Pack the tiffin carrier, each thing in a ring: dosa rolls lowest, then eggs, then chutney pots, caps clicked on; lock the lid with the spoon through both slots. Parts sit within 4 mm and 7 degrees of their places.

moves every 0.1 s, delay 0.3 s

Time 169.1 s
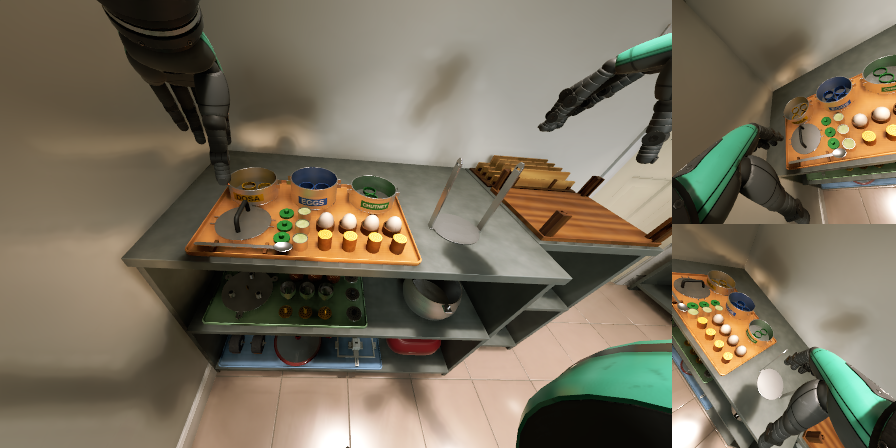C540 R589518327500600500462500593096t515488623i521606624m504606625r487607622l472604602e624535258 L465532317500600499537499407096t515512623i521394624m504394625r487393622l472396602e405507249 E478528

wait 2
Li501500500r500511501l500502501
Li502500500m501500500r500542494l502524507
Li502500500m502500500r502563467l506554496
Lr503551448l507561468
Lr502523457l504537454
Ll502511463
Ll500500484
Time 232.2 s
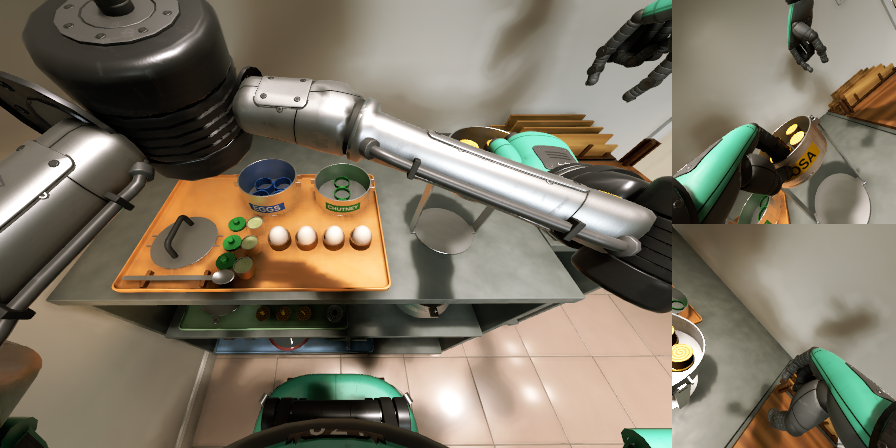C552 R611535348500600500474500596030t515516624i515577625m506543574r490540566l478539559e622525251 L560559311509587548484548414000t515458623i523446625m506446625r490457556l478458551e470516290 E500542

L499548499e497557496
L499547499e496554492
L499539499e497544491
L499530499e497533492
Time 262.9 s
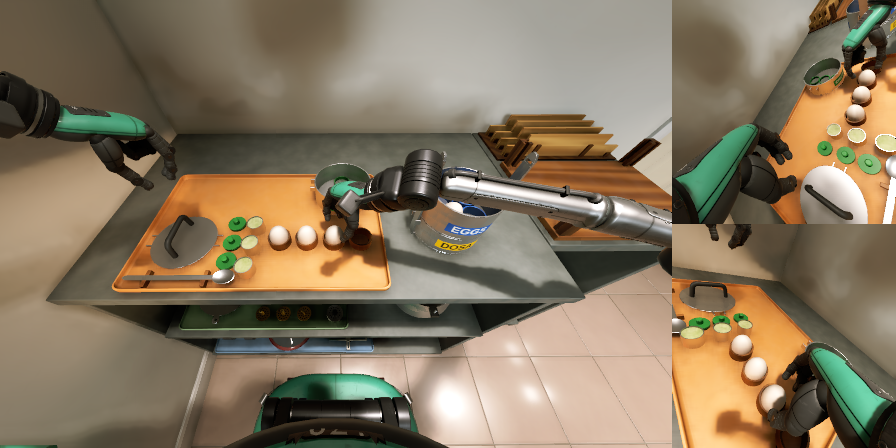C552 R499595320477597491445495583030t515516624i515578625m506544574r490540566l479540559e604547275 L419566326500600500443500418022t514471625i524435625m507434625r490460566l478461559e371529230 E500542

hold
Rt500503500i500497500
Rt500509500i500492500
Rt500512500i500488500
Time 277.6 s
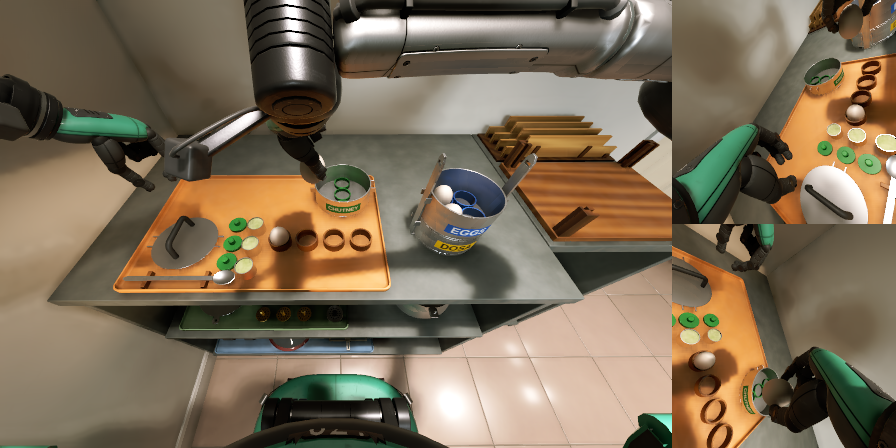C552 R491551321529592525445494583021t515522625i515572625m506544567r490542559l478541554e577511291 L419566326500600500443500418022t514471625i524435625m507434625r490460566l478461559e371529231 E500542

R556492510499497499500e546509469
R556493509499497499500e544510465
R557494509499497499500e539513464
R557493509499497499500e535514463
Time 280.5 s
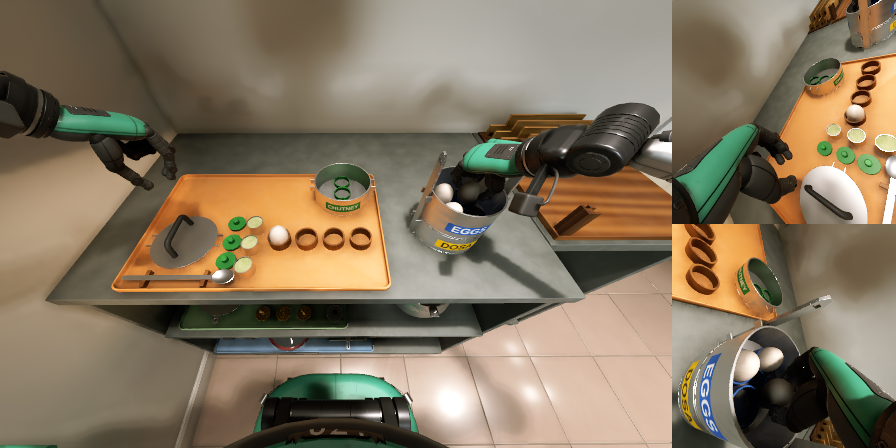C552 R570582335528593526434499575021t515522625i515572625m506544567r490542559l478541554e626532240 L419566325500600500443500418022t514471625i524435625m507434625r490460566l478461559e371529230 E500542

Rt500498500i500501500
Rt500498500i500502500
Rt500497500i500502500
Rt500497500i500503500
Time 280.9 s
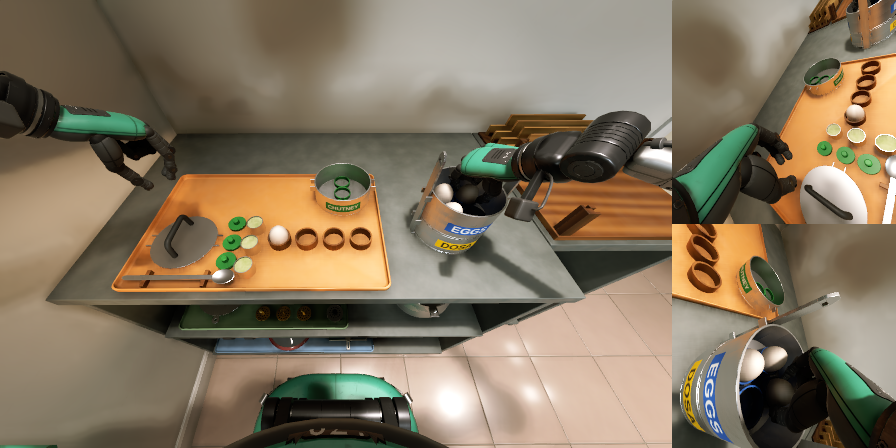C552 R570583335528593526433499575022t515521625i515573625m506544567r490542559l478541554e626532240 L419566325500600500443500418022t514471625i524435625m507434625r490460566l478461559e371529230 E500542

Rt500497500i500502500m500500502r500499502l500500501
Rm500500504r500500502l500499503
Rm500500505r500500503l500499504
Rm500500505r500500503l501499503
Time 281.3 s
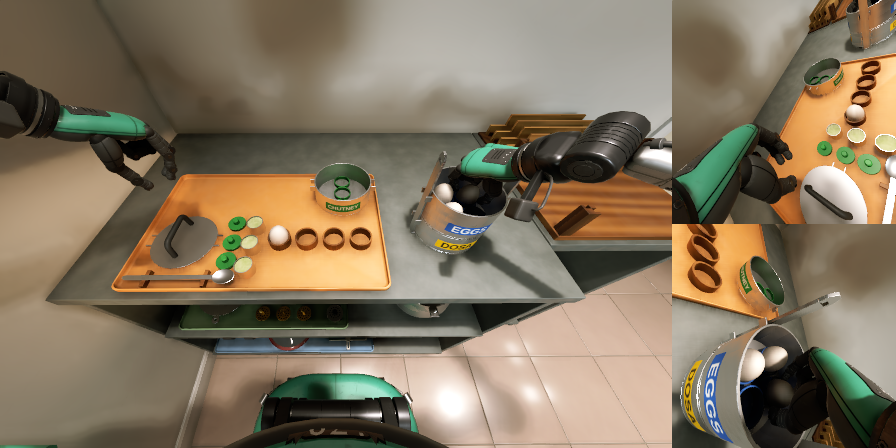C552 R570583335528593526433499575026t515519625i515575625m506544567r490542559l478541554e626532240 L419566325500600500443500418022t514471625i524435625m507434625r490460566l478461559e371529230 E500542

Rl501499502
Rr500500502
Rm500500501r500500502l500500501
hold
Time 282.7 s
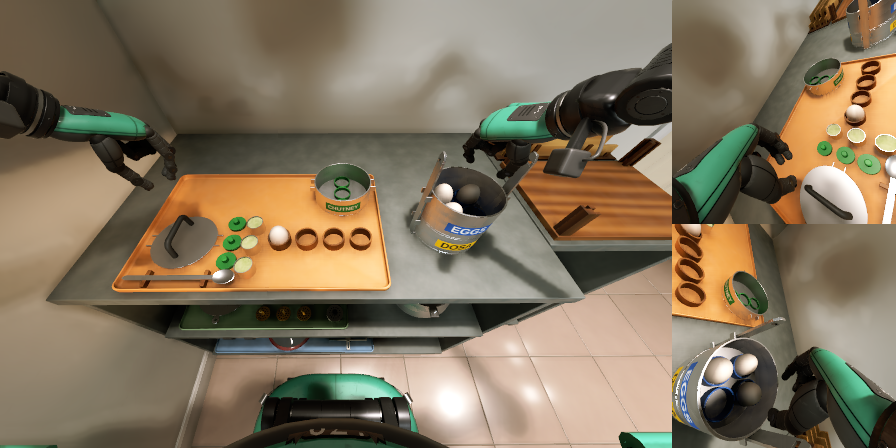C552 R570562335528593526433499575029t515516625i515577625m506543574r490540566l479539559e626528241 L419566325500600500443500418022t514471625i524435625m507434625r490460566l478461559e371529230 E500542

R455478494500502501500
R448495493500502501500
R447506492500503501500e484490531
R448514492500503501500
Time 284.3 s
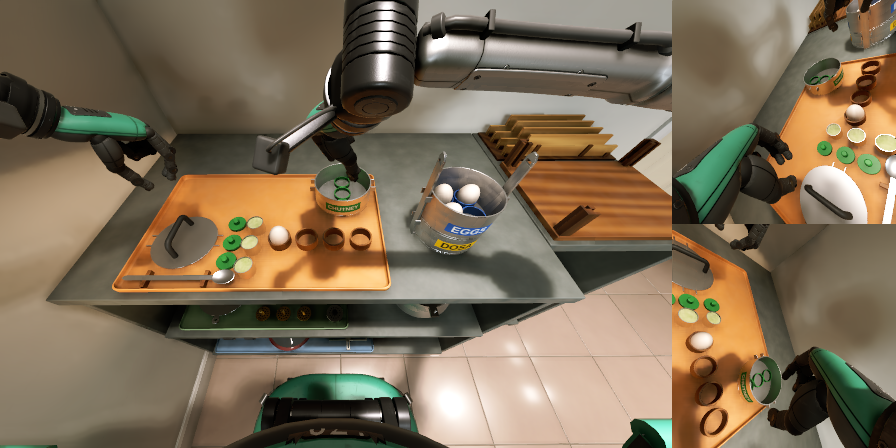C552 R501557325526594523441497581029t515516625i515577625m506543574r490540566l479539559e586518289 L419566325500600500443500418022t514471625i524435625m507434625r490460566l478461559e371529230 E500542

R456529493500502502500e456512508
R466538494e465518505
R477545496e475521503
R488541498e486518501
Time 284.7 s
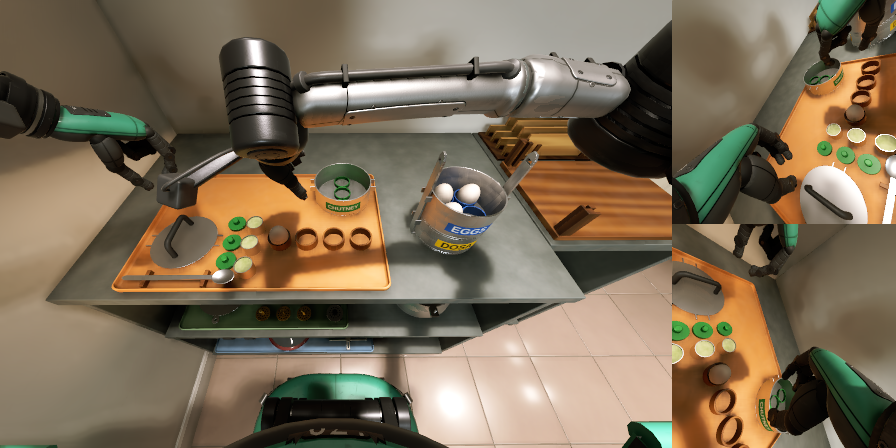C552 R478566321526594522444496583029t515516625i515577625m506543574r490540566l479539559e565520295 L419566325500600500443500418022t514471625i524435625m507434625r490460566l478461559e371529230 E500542

R496532499
R500518499
hold
hold
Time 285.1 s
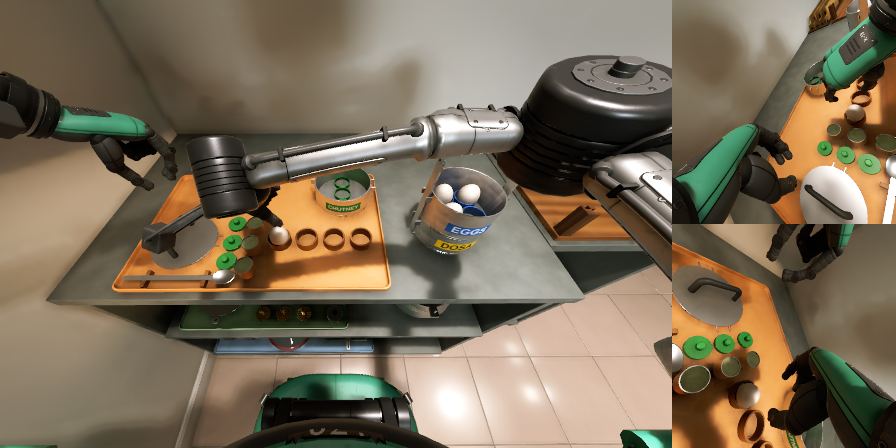C552 R467583320525594522445496583029t515516625i515577625m506543574r490540566l479539559e554527297 L419566325500600500443500418022t514471625i524435625m507434625r490460566l478461559e371529230 E500542

hold
R500508500
R501517501
R501522500
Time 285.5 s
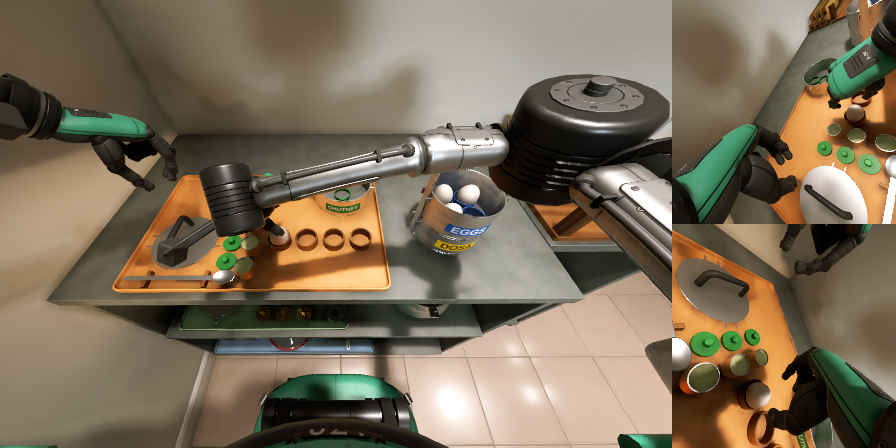C552 R467588320524594522445495583029t515516625i515577625m506543574r490540566l479539559e553530297 L419566326500600500443500418022t514471625i524435625m507434625r490460566l478461559e371529231 E500542

R501521500
R500519500
R500517500
R500510500
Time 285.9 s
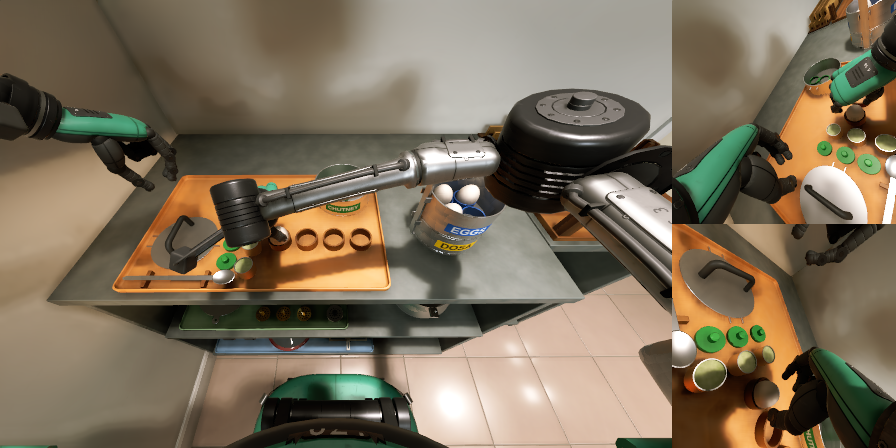C552 R467594320525595522445495583029t515516625i515577625m506543574r490540566l479539559e553533297 L419566326500600500443500418022t514471625i524435625m507434625r490460566l478461559e371529230 E500542

hold
hold
Rt500503500i500497500
Rt500509500i500492500
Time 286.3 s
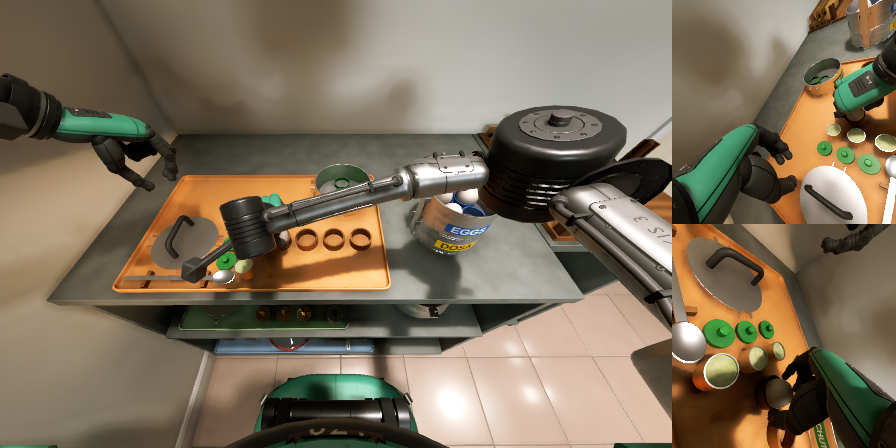C552 R467600320524594522445495583029t515516625i515577625m506543574r490540566l479539559e553536297 L419566326500600500443500418022t514471625i524435625m507434625r490460566l478461559e371529231 E500542

Rt500506500i500493500
Rt501506499m500500499r500500499l500500499
Rt501505499i501495499m500500497r500500497l501500497
Rt501507499i501493499
Rm500500497r500500497
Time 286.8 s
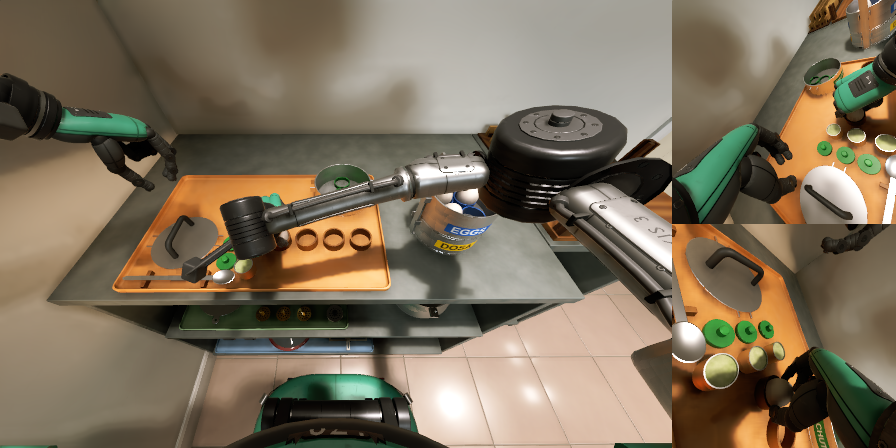C552 R467600320524594522445495583022t515521625i515573626m506543574r490540566l479539559e553536297 L419566326500600500443500418022t514471625i524435625m507434625r490460566l478461559e371529231 E500542

Rm500500497r500500497l500501498
Rm500500497
Rm500500497r500501498l500501498
hold
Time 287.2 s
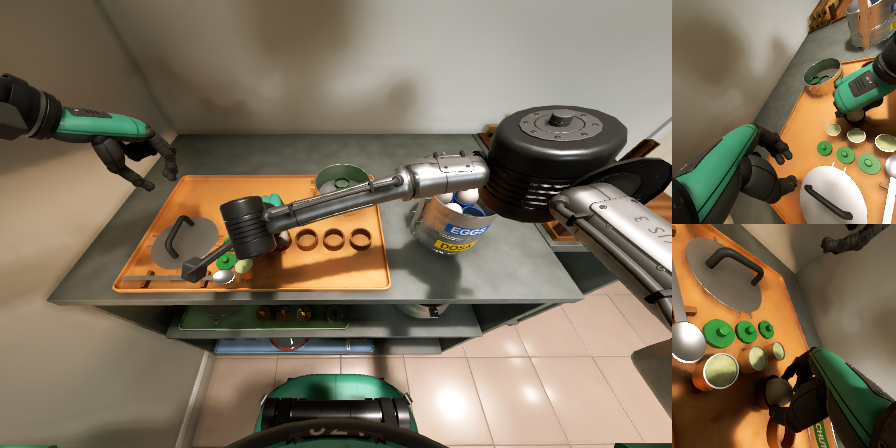C552 R467600320524594522445495583021t515522625i515572626m506543571r490540562l479539556e553536297 L419566326500600500443500418022t514471625i524435625m507434625r490460566l478461559e371529231 E500542

R500498500e499495501
R500487500m500501499r499501499
R500473500
R501457500
R504449499e506475499
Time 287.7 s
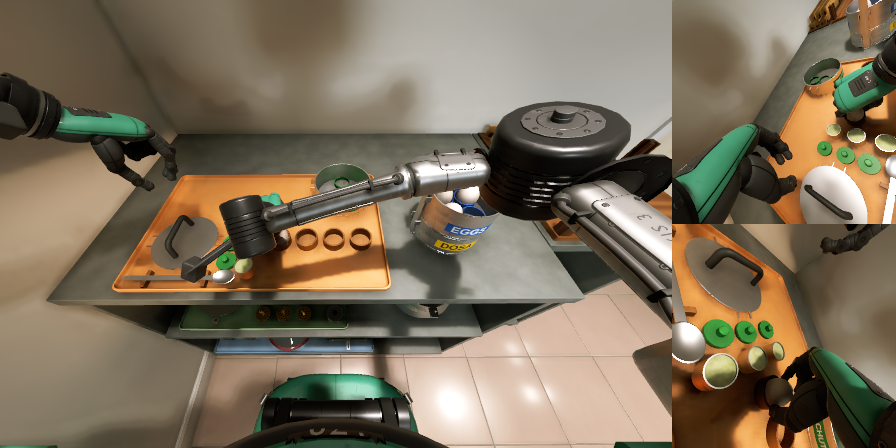C552 R467599320524595522445495583021t515522625i515572626m506543567r491541560l479540554e553535297 L419566326500600500443500418022t514471625i524435625m507434625r490460566l478461559e371529231 E500542

R510446500
R517451500500501500500
R522463501500505500500
R524473501500511500500
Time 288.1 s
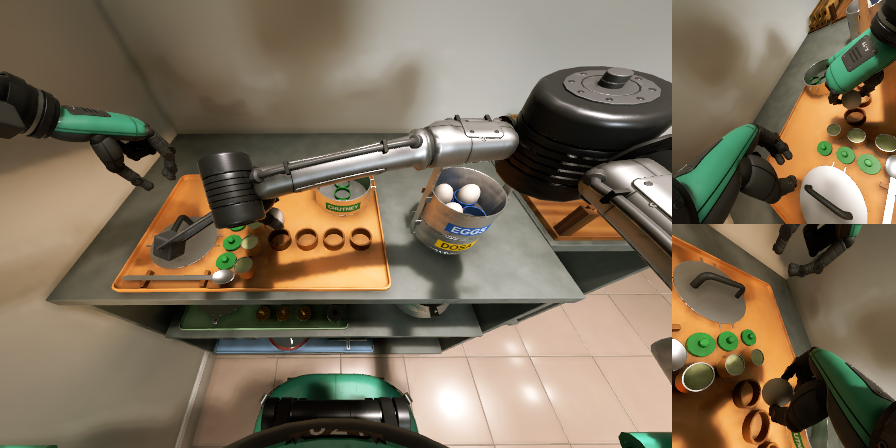C552 R468584320524595522445495583022t515522625i515572626m506544566r490542560l479540554e555528297 L419566325500600500443500418022t514471625i524435625m507434625r490460566l478461559e371529230 E500542

R529479502499516499500e512489498
R535480502499518499500e516489497
R543479502499519500500e523490495
R549477503499520500500e528487492
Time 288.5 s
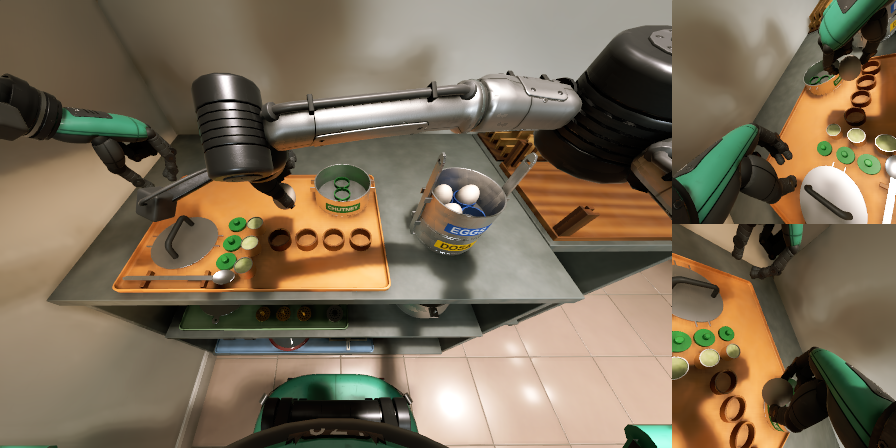C552 R477568320526595520453495588022t515522625i515572626m506544566r490542560l479540554e561521296 L419566326500600500443500418022t514471625i524435625m507434625r490460566l478461559e371529230 E500542

R552477503499520499500e529474487
R552477503499520499500e530463481 Le500499500
R552477502499520499500e530459476
R552477503499520500500e530463473
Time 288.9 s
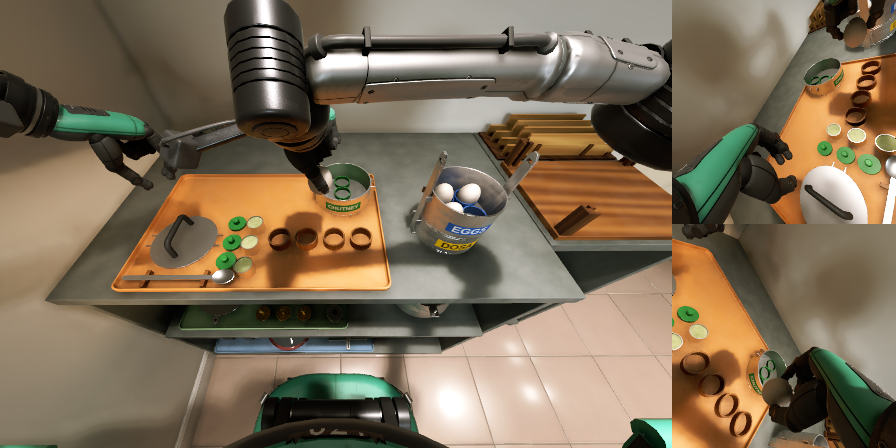C552 R495559321530595510478496598022t515522625i515572626m506544566r490542560l479540554e570517294 L419566325500600500443500418022t514471625i524435625m507434625r490460566l478461559e371529230 E500542

R552477503499520500500e527468472
R553477503499520499500e525474472
R552477502499520499500e523477471
R551478503499520499500e520479471
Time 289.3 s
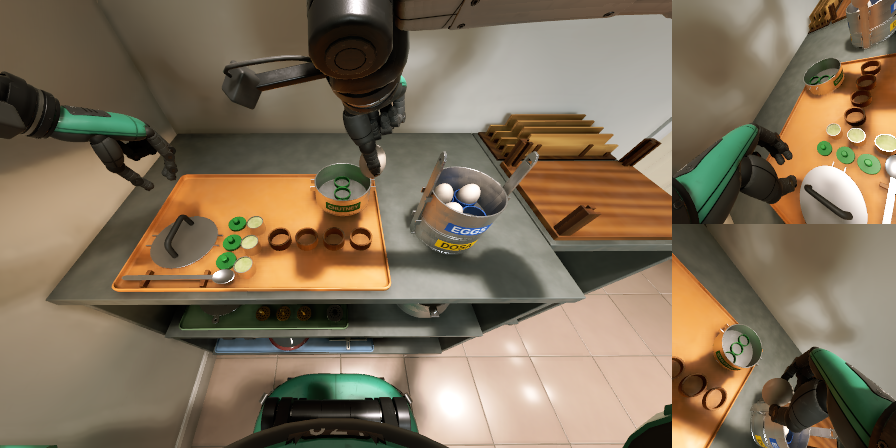C552 R516550321531595501506497600022t515522625i515572626m506544566r490542559l479540554e583502285 L419566325500600500443500418022t514471625i524435625m507434625r490460566l478461559e371529230 E500542

R548480503499520500500e516483474
R543484503499520500500e512487479
R537489502499520499500e507490485
R532493502499520499500e504493490
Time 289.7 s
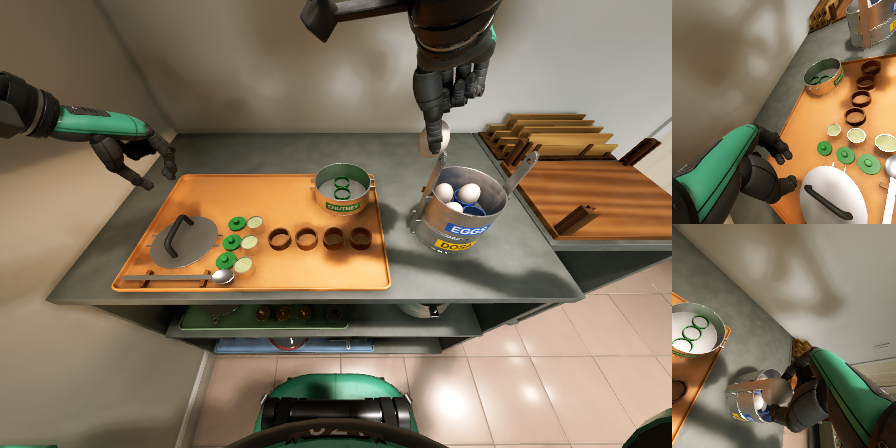C552 R537541322530595491533498594022t515522625i515572626m506544566r490542559l479540554e593492273 L419566325500600500443500418022t514471625i524435625m507434625r490460566l478461559e371529230 E500542

R528498502499520499500
R526501502500518500500
R527507502500512500500
R530514501500506499500
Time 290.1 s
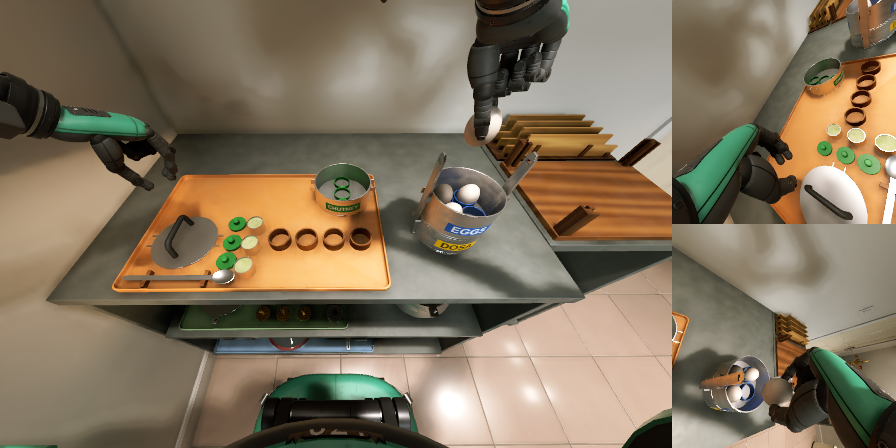C552 R552537323526595482558500582022t515522625i515572626m506544566r490542559l479540554e597488267 L419566325500600500443500418022t514471625i524435625m507434625r490460566l478461559e371529230 E500542

R531528501
R528541500500501500500e518518494
R519550500e514518498
R511551500
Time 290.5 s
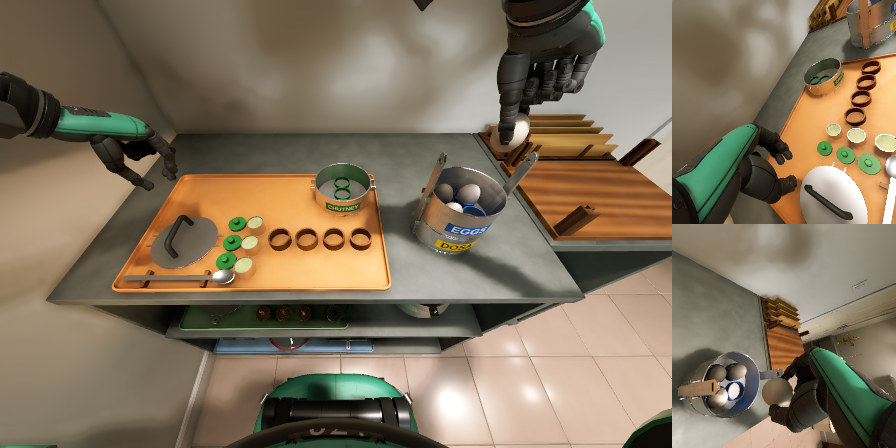C552 R563541323523595478570500572022t515522625i515572626m506544566r490542559l479540554e601491265 L419566325500600500443500418022t514471625i524435625m507434625r490460566l478461559e371529230 E500542

R504544500
R501533500
R500517500t499506499
R500506500
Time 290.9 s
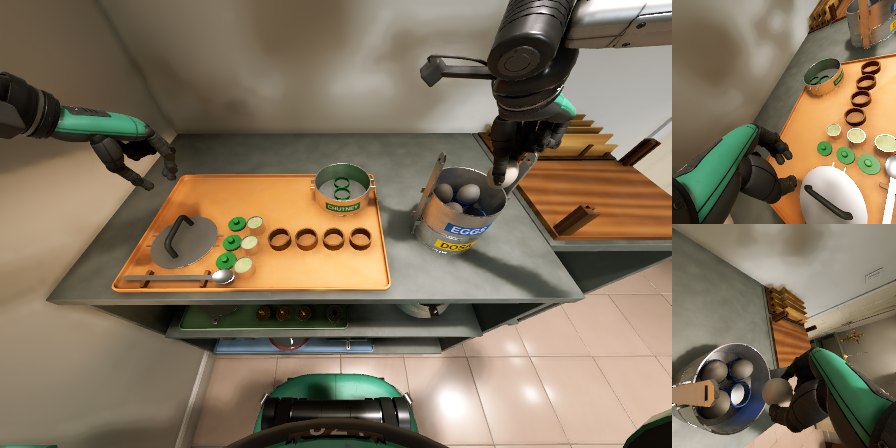C552 R570559323523595477570500571022t515522625i515572626m506544566r490542559l479540554e607499264 L419566325500600500443500418022t514471625i524435625m507434625r490460566l478461559e371529230 E500542

hold
hold
R499511499
R498523498
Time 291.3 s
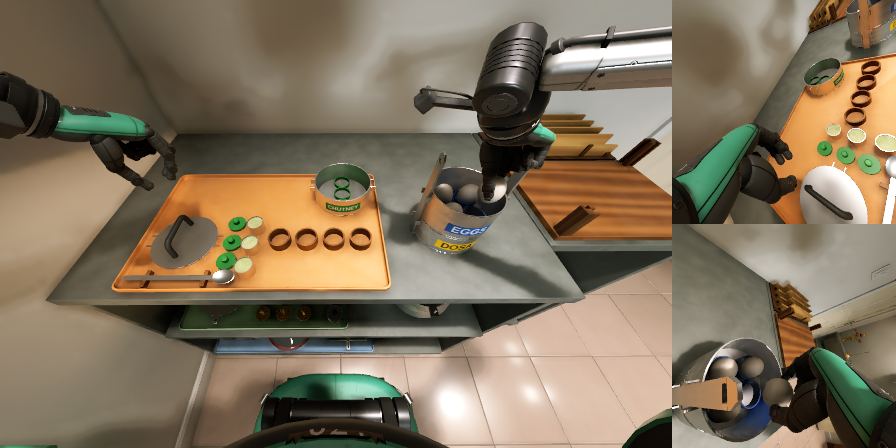C552 R570568323523595477570500571022t514522625i515572626m506544566r490542559l479540554e608502266 L419566325500600500443500418022t514471625i524435625m507434625r490460566l478461559e371529230 E500542

R499530498
R500528499
R500522500
R499516500
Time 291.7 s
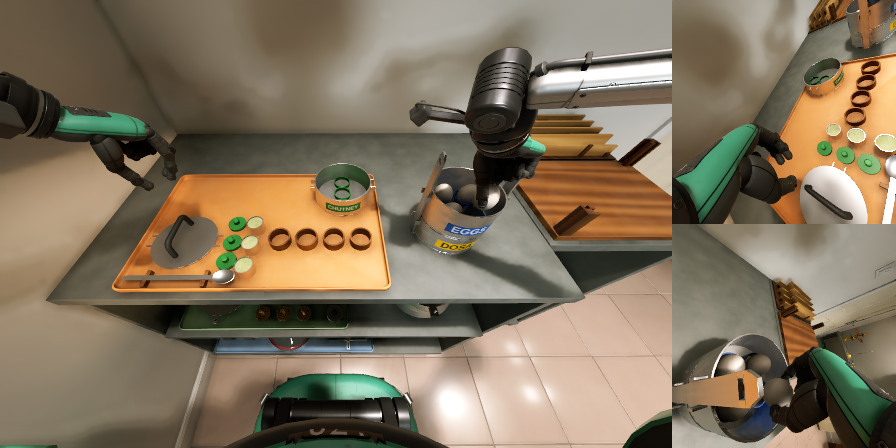C552 R570572323523595477570500571022t514522625i515572626m506544566r490542559l479540554e608504267 L419566325500600500443500418022t514471625i524435625m507434625r490460566l478461559e371529230 E500542

R500510500
R500506500t501505499i500495499
Rt500502500i500498500
Rt500499500i500501500
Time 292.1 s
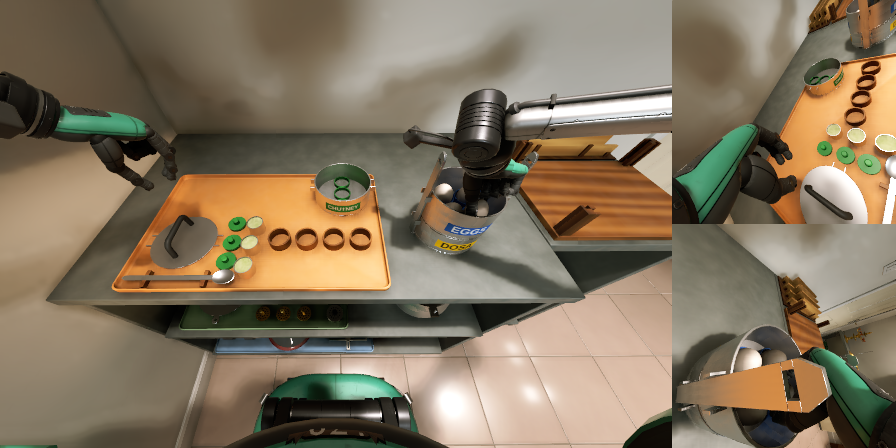C552 R570582323523595477570500571022t514522625i515572626m506544566r490542559l479540554e607507270 L419566325500600500443500418022t514471625i524435625m507434625r490460566l478461559e371529230 E500542

Rt500499500i500502500
Rt500498500i500502500
Rt500498500i500502500
Rt500496500i500504500
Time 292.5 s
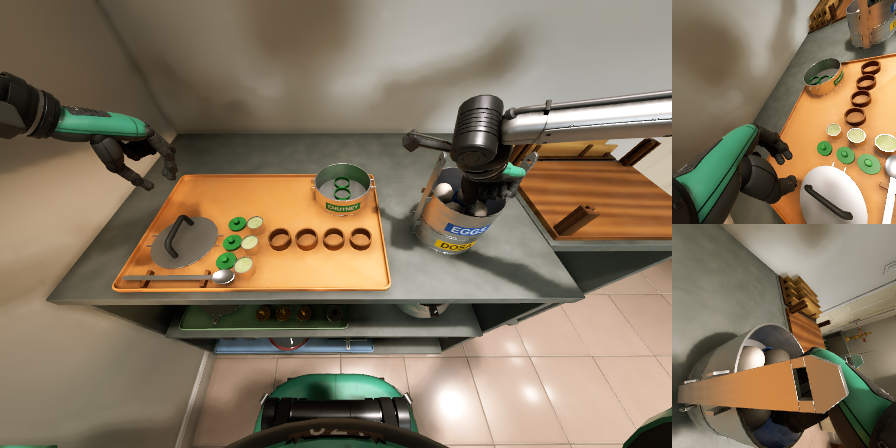C552 R570583323523595477570500571023t514521625i515573626m506544566r490542559l479540554e607508270 L419566325500600500443500418022t514471625i524435625m507434625r490460566l478461559e371529230 E500542

Ri500502500m500499503r500500502l500500502
Rt501498500m500499505r500500503l500499504
Rm500500506
Rm500500504r500500502l501499503
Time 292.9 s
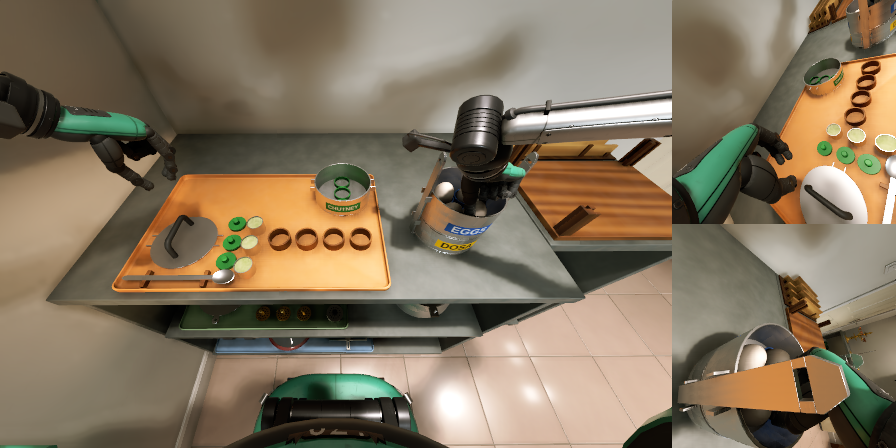C552 R570583323523595477570500571027t514519625i515576626m506544566r490542559l479540554e607508270 L419566325500600500443500418022t514471625i524435625m507434625r490460566l478461559e371529230 E500542

Rm500500503r500500502l500500502
Rr500500502
Rl500500501
Rr500499501
R500498500r500499501 L501501500
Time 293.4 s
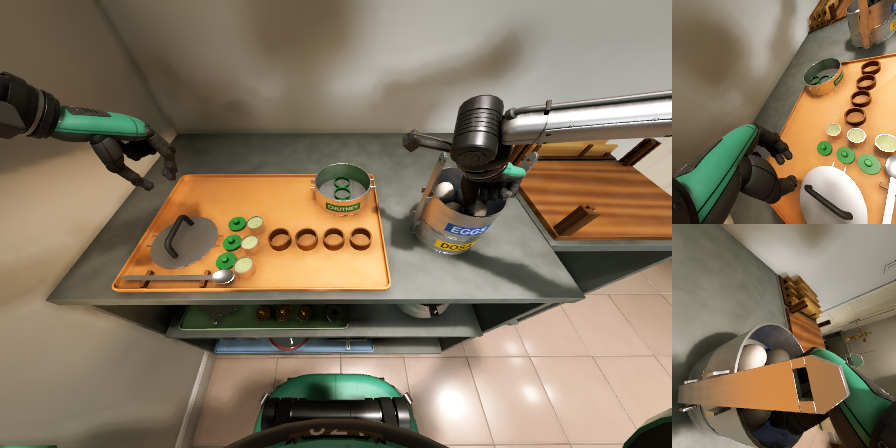C552 R570583323523595477570500571029t515517625i515577626m506543574r490542564l478539559e607508270 L419566325500600500443500418022t514471625i524435625m507434625r490460566l478461559e371529230 E500542

R500487499 L508509503500502500500
R500473499r500499501 L517520506500505501500
R500458500e501485490 L525531509499507501500
R501449501e501482488 L531538510499508501500
R503445501e502484487 L533541511499508501500
R507447502e502487487 L532540510499508501500e508506529
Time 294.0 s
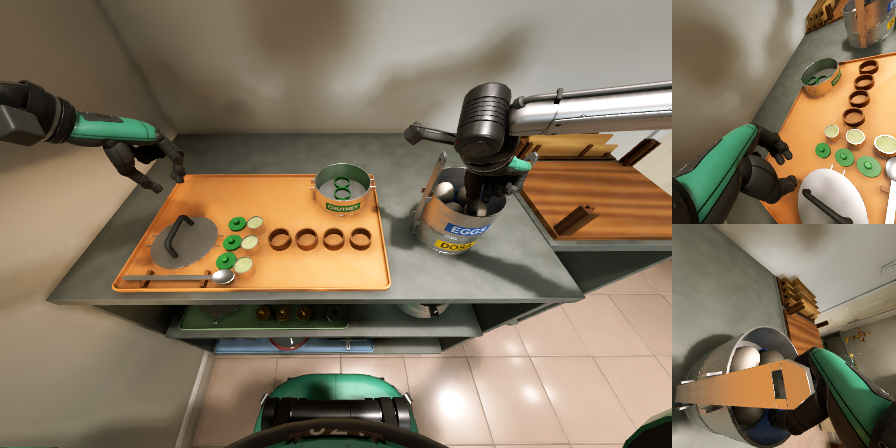C552 R570580323523595477570500571029t515517625i515577626m506543574r490541565l478539560e608507269 L421568326500600500442500419022t514471625i524435625m507434625r490460566l478461559e372530233 E500542

R512454505e503490488 L524535507500506500500
R516462507500498500500t500504500i500496500e505494488 L514527505500504500500
R517473506500492502500t500506500i500494500e512502484 L505516501
R517481504501486504500i500494500e517508479 L501505500
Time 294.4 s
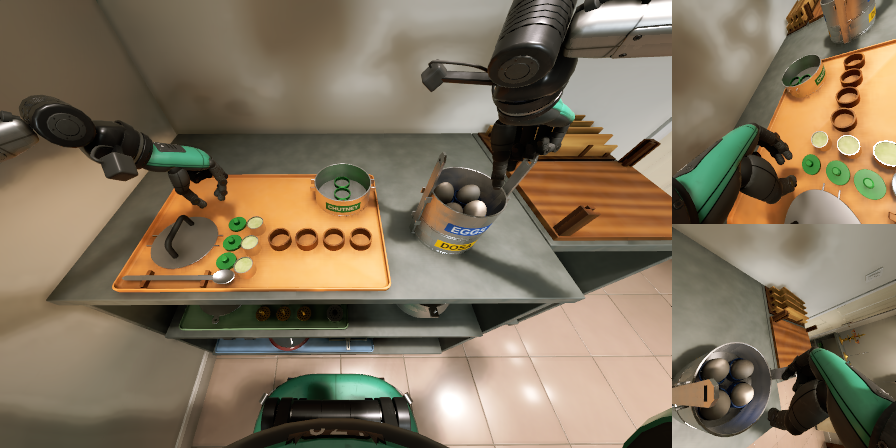C552 R571557323523595478570500571029t515517625i515577626m506543574r490540566l478539560e609500263 L435586331498600497432497427022t514471625i524435625m507434625r490460566l478461559e374533244 E500542

R518487504501482506500t500505500i500494500
R518488505502481506500t500505500i500495500
R520490507502481506500t500504499i500495499r500500499
R521491508502482506500t500502500i500499500r500501500
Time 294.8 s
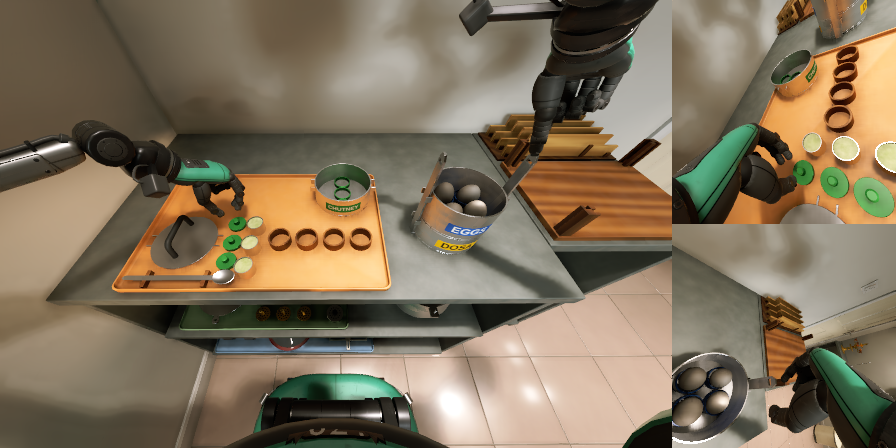C552 R577546326522595479565501576023t515521625i515573626m506543574r490540566l478539560e613500257 L438593332498600497429496429022t514471625i524435625m507434625r490460566l478461559e375534248 E500542

R523493508501482506500
R525493508501482506500
R527494509502482506500
R527495510502481506500r500499500
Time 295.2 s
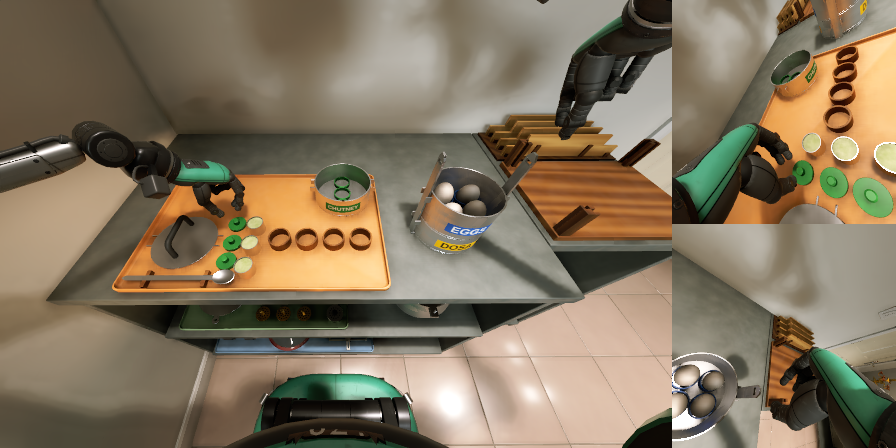C552 R585541329518598488539504592014t515526624i515567625m506543574r490540566l478539559e620508248 L438593332498600497429497429022t514471625i524435625m507434625r490460566l478461559e375534248 E500542

R527495510502481506500
R527495510502481506500
R528495509502482506500
R527495509502482506500
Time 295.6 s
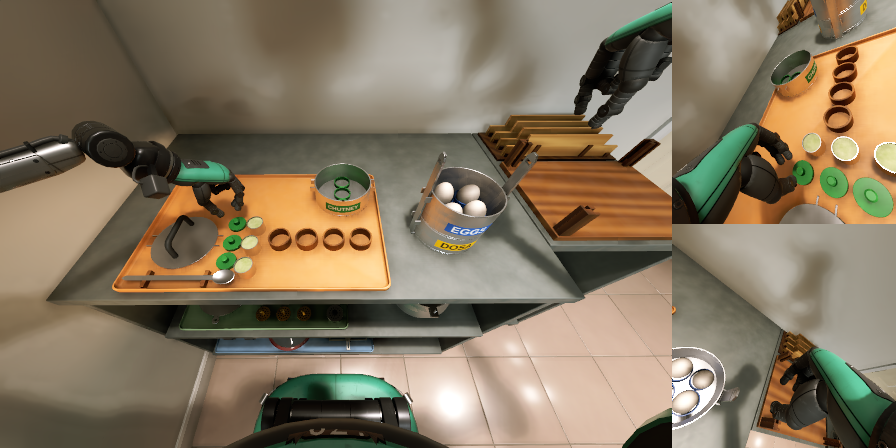C552 R594539333513599493518505598015t515526625i515568626m506543574r490541566l478539560e625516241 L438593332498600497429497429022t514471625i524435625m507434625r490460566l478461559e375534248 E500542

R526495509501483505500
R522495508501485504500
R513497505501490503500
hold
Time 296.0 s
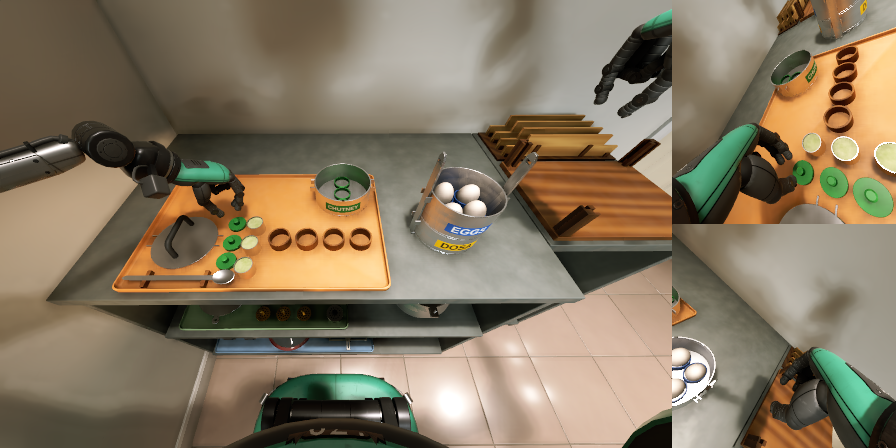C552 R606537337504600498488502599015t515526625i515568626m506543574r490540566l478539560e626519239 L438593332498600497429497429022t514471625i524435625m507434625r490460566l478461559e375534248 E500542

hold
hold
hold
L500511500
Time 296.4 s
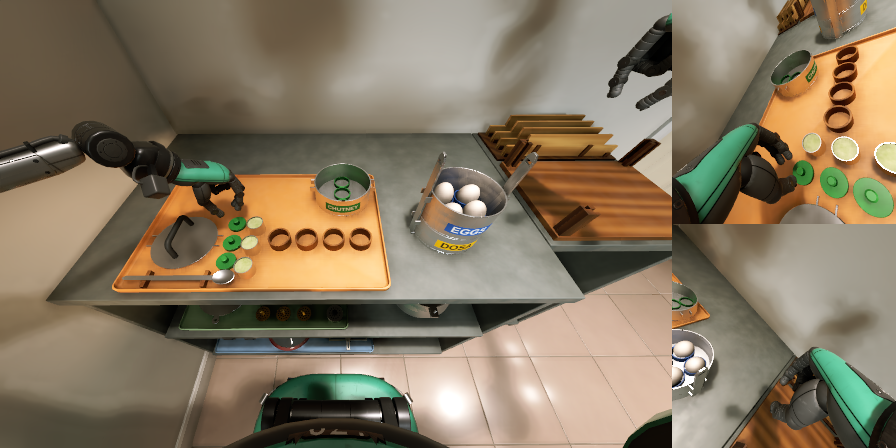C552 R612536340500600500473500596015t515526625i515568626m506543574r490540566l478539560e625519240 L438593332498600497429497429022t514471625i524435625m507434625r490460566l478461559e375534248 E500542

L501522501t501495500i500503500m500503500
L500526500t501493500i500505500m500505500
R500499500 L500522500t500493500i500505500m500505500
L500513500t500494500i500506500m500506500
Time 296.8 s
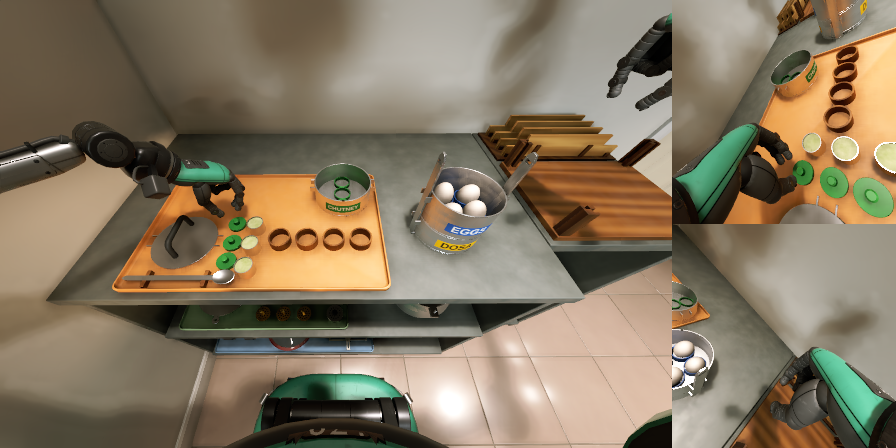C552 R612536340500600500473500596015t515526625i515568626m506543574r490540566l478539560e625519240 L438594332498600497429497429022t514471625i524435625m507434625r490460566l478461559e375534248 E500542

Lt500494500i500505500m500505500
L500500500t500499500i500502500m500506500
Lt500495498i499502499m500502499
R500500500 Lt501493497i499503498r500499498l501500499
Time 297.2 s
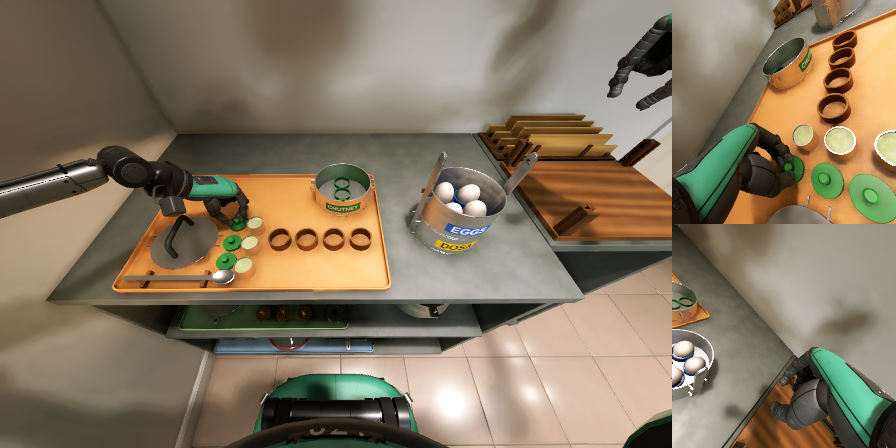C552 R612536340500600500474500596015t515526625i515568626m506543574r490540566l478539560e625519240 L439603332498600497429497429009t515464625i524440626m507440626r490460566l478461559e376536249 E500542

Li499503499r500500497l501500498
Lr500500497l500500497
Lm499502499r500500497
L500498500
L500491500
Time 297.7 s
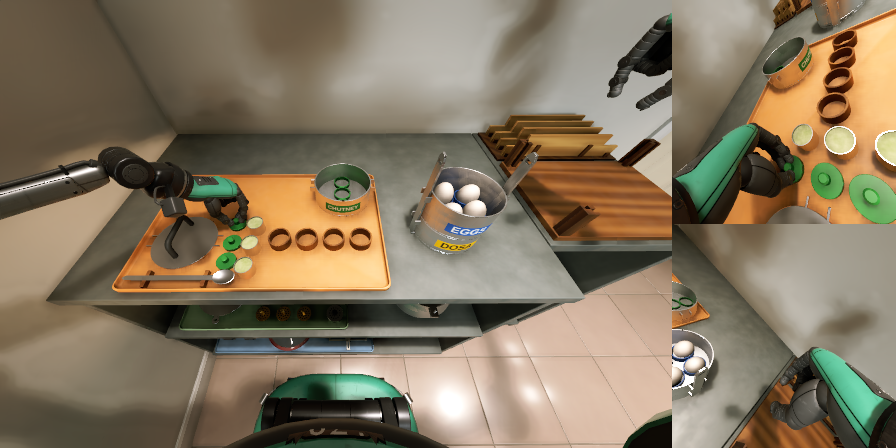C552 R612536340500600500474500596015t515526625i515568626m506543574r490540566l478539560e625519240 L439604332498600497429497429007t515464625i524442625m507442626r490460564l479461558e376536249 E500542

L502482499
L509474495
L516471491
L517476491
